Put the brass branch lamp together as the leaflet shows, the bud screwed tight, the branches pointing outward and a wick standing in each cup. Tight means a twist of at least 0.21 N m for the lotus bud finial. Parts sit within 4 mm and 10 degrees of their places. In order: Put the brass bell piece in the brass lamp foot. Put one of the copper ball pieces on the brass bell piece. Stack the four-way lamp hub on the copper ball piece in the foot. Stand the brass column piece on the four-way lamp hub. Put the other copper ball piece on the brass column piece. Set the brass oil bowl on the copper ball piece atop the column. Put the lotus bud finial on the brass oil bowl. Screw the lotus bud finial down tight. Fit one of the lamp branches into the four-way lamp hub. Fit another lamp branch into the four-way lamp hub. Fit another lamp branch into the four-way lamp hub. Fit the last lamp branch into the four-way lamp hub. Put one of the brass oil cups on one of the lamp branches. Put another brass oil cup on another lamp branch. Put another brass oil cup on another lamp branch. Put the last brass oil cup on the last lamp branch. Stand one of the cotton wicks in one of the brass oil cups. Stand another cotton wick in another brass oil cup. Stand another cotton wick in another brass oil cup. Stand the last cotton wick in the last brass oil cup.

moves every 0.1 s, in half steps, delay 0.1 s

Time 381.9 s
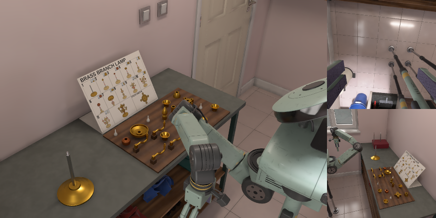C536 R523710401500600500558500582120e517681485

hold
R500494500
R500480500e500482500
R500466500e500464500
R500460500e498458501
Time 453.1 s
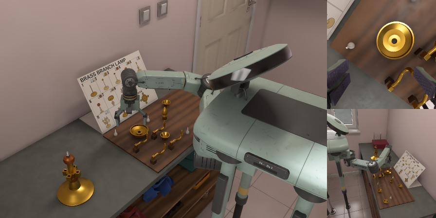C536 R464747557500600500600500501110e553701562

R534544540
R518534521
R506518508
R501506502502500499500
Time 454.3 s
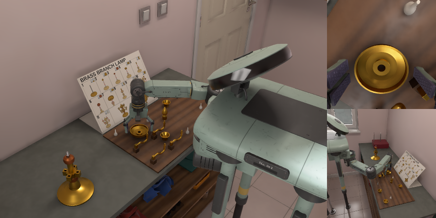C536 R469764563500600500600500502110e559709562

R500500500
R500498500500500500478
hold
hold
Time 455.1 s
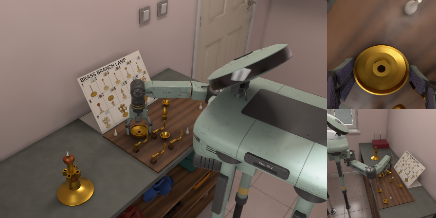C536 R469764563500600500600500502093e559709562

hold
R500484500
R497464497
R490440482
R479422463500498500500
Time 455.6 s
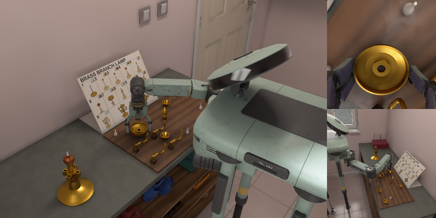C536 R468757561500600500600500502093e558706562

R465418440
R453418419500496500500
R447428409
R444436403500496500500
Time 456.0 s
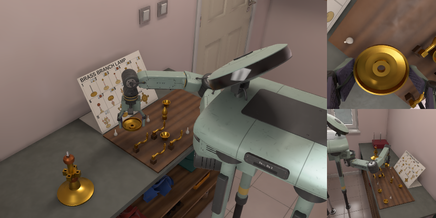C536 R459740545500600501600500504093e546695561

R443440401
R443442401498496501500
R443444401
R443446401500496500500
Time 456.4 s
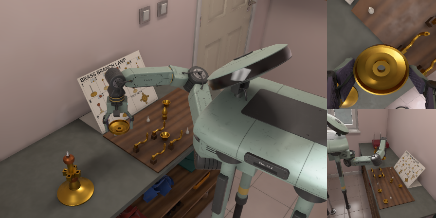C536 R447727523500600500600500507093e528685557

R442444400500496500500
R442444400
R441446398498496501500
R439450400e407478445
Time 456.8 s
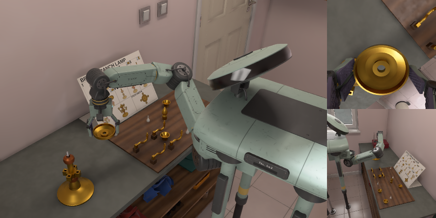C536 R434715501500600500600500509093e509676547

R441458408e407496448
R446466423498498501500
R456480445
R470490465501498502500
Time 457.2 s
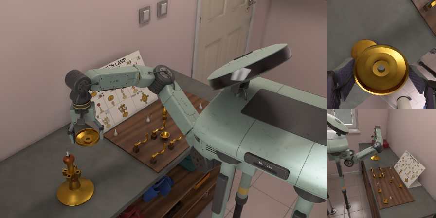C536 R423708484501600500599499511093e492674536

R484496484
hold
hold
hold
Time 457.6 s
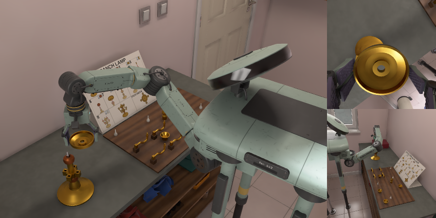C536 R421707482500600501599500511093e490674534

R491500492
R477500482
R465502474
R460502471498500501500
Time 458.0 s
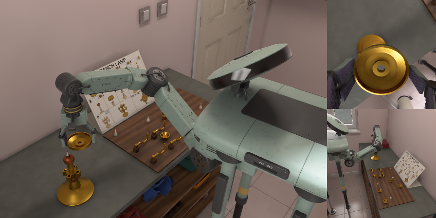C536 R417708479500600501599500511093e486674530

R457500471
R461502473
R475510479
R487518490
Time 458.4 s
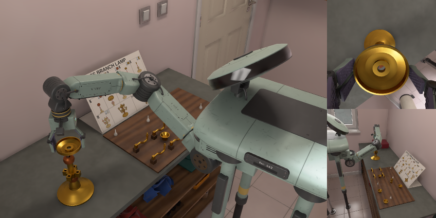C536 R409709473500600500599500512093e479675523

R496522498
R500524500
R500524500
R500520500499500498500
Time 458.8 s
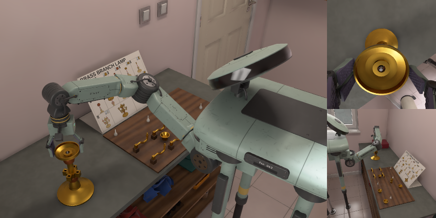C536 R408714473500600500599500512093e479677525

R500514500
hold
hold
R500498500
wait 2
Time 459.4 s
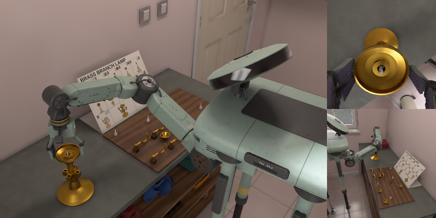C536 R408716473500600499599500512093e478678525

hold
R500500500500500500517
hold
hold
hold
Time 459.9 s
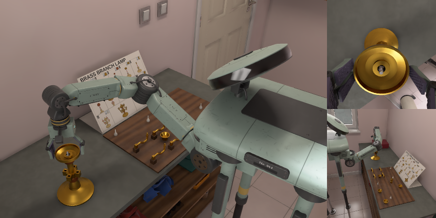C536 R408716473500600499599500512103e478678525

hold
hold
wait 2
R500486500
R503468503
